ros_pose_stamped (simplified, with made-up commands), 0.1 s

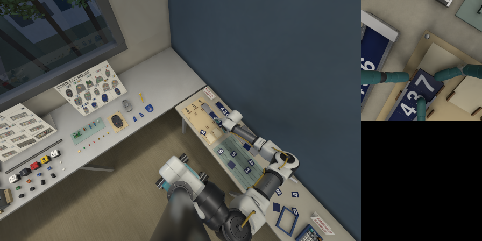R 552 73 -11, 12 14 -98, -98 18 -9, 46, tips 0 -29 167, 26 15 168, -26 14 168. Base. Camera 21 34 1145, 26 25 -93, 69 -72 0
pose: {position: {x: 0.5517, y: 0.0726, z: -0.0107}, orientation: {x: -0.641, y: 0.762, z: 0.016, w: 0.091}}
gripper: {position: 0.0459}
thumb: {thumb_x: 0.0000, thumb_y: -0.0292, thumb_z: 0.1672}
index: {index_x: 0.0255, index_y: 0.0145, index_z: 0.1680}
middle: {middle_x: -0.0259, middle_y: 0.0142, middle_z: 0.1677}
base: {forward: 0.0000, left: 0.0000, turn_left: 0.000}

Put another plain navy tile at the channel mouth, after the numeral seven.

pose: {position: {x: 0.5582, y: 0.0930, z: -0.0116}, orientation: {x: -0.641, y: 0.761, z: 0.015, w: 0.095}}
gripper: {position: 0.0465}
thumb: {thumb_x: 0.0000, thumb_y: -0.0288, thumb_z: 0.1668}
index: {index_x: 0.0261, index_y: 0.0145, index_z: 0.1680}
middle: {middle_x: -0.0261, middle_y: 0.0135, middle_z: 0.1676}
base: {forward: 0.0000, left: -0.0001, turn_left: 0.000}
